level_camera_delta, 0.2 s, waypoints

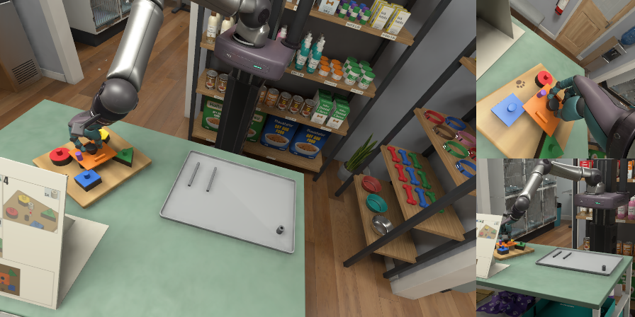R -310 554 485, 0 100 -1, -95 0 32, 3, tips -1 35 124, 31 61 125, 6 44 72, -10 41 64, -21 40 57. Base. Camera 633, 15 72 68, 98 -21 0

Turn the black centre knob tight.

R500500500500499500497t511502499i492497498m500500500r500500500l500500500 B500501500
